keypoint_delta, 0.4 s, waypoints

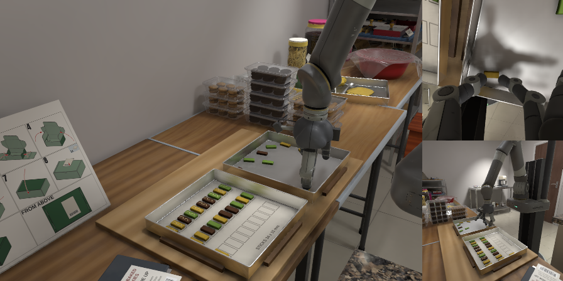R 256 555 935, 0 100 -1, 36 1 93, 21, tips 0 -24 176, 30 124 158, 0 21 178, -30 124 157. Camera 608, 0 43 90, 100 1 0

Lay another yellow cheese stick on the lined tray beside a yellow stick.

R500510500503500510496500490t500505499i500501500m500496499r500500500
